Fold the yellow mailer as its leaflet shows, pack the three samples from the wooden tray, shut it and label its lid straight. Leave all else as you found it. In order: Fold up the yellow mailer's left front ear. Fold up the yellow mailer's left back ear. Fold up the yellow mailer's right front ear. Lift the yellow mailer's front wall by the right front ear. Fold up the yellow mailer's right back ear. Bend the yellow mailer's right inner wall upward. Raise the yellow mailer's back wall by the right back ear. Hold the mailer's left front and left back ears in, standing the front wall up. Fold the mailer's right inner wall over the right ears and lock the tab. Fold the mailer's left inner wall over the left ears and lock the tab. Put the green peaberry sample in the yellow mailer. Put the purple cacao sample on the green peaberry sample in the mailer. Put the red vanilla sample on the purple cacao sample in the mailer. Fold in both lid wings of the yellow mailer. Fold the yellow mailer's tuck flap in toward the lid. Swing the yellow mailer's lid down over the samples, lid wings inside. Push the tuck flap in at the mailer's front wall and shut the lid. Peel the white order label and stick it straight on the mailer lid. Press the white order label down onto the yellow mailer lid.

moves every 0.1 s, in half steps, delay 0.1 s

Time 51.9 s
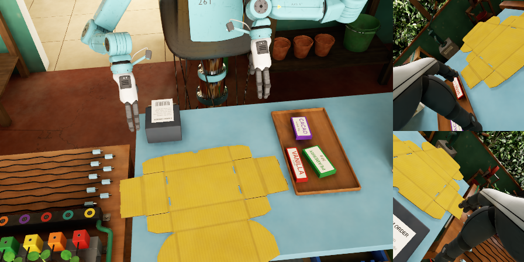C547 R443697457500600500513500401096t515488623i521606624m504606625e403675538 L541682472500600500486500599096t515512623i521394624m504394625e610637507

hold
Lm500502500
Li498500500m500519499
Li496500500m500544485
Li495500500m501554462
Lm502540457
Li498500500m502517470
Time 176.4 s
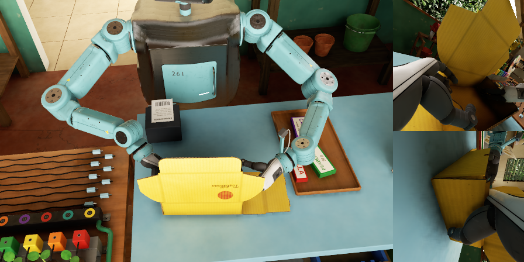C547 R467730400498572431600500496011t516534624i521560624m505560623e382693468 L520719408405524518518500598036t523488614i517418615m506457573e598703489

R497528500492498501500t501511497i499494499m500499501
hold
R497528500492498501500t501512496i500496499m500500501
hold
hold
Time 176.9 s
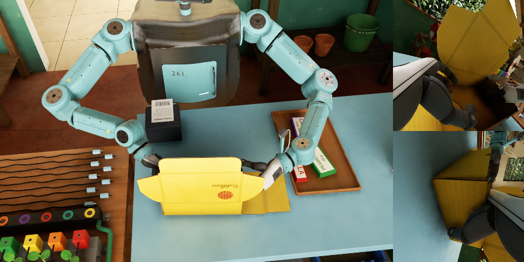C547 R467730400497572431600500495008t516535624i521557624m505559624e383693468 L520719408405524518518500598036t523488614i517418615m506457573e598703489

R497526500
hold
hold
R497530500
R497532500
hold
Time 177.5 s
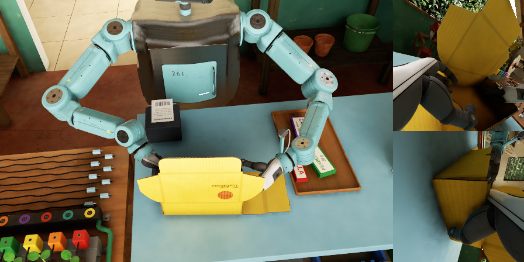C547 R467731400496572431600500495008t515535624i521556624m505559624e383694468 L520719408405524518518500598036t523488614i517418615m506457573e598703489

R497532500
hold
hold
hold
hold
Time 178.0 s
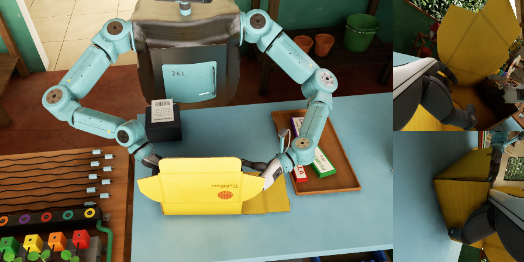C547 R467731400496572431600500495007t515535624i521556624m505559624e383694468 L520719408405524518518500598036t523488614i517418615m506457573e598703489

hold
R497534500
R497538500
hold
hold
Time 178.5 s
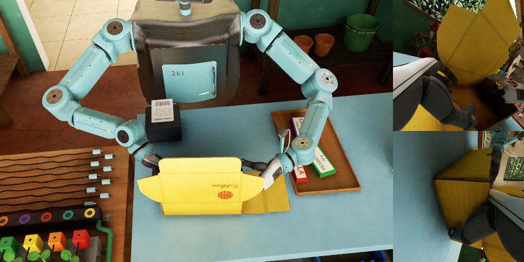C547 R467731400497572430600500495008t515534624i521555623m505559624e383694468 L520719408405524518518500598036t523488614i517418615m506457573e598703489

hold
R496540499
R496544499
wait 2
R496532499496496502500t503519494i500494498m500497499 L499508502i499499500m500500501
R497520498499496502500t504526490i500490496m500495498 L500498500t493502501i499498501
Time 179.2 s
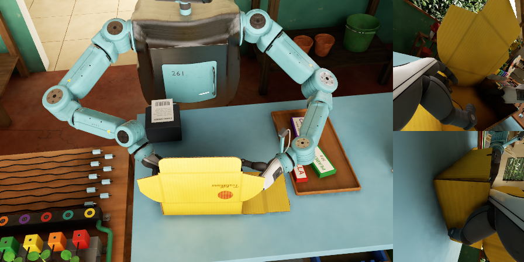C547 R467731400497572431600500495007t515535624i520555623m505558624e383694468 L520719408405525518518500598036t522488614i516417615m506457573e598703489

R498508499500498500500t503525490 L511478498497502498500t496504503i499498503m500500501
R501496498506498499500t503522492i500491497 L523458495491506491500t495502500i499500500
R502490497516496499500t502516494i500494498m500498500 L534456487480514476500i499501498
R502486494526498499500t501510496i500495498m500498499 L538468481469522461500t498497495i500502496
R499488494534500497500t500503499i500498499m500499499 L536480477463526452500t499497499i500502500e491448464
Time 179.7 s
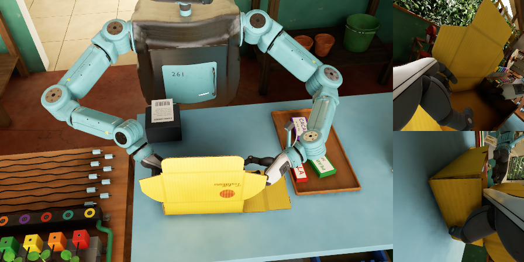C547 R467729400497580441600501496005t515537623i521557624m504558624e384690465 L526712406412543522528508596037t516489614i515417614m506457574e600695486

R499490494538500498500t500499500i500499499m500499499 L535486476463526449500t500493499i501507500m500500498e488448465
R500488493538498498500t500499500i500500499m500500499 L533488477464526450500t500497496i500503496m500500501e486452468
R500490493540498499500i500499500m500499500 L532488479464526450500t500495499i500505498m500500499
R500490493540500499500i500501500m500501500 L531490480464526450500t500502497i500497497m500500501
R500490493537500500500i500504501m500504502 L528490481465524453500t500501500i500499500
